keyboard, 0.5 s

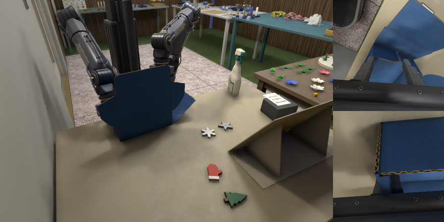R -225 538 676, 21 88 -42, 88 2 47, 8. L -32 453 847, -1 98 -21, 78 -12 -61, 58. Base. Camera 1186, -1 55 83, 100 2 0

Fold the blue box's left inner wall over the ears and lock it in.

R> x8 L> a1 w52 k9 q18 j3
